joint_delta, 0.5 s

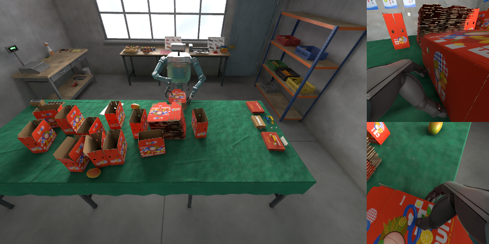R joints 69 25 -69 87 41 -82 162, 618 -109 118, 50 56 -66, 4 -78 -62, 55, tips 16 13 124, 21 80 125, 4 86 124. L joints 45 30 -51 74 49 -30 46, 617 137 19, 9 -59 -81, -99 -9 -5, 96, tips 18 11 123, 21 -101 126, 4 -106 126. Torso joints 286. Base. Camera 2489 98 1322, -74 0 -67, -2 100 1

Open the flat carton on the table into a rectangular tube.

R412566590495608669442484t500501500i500498500m500495501 L503499497492517506489500t501496500i500496498m500499500 B500500500
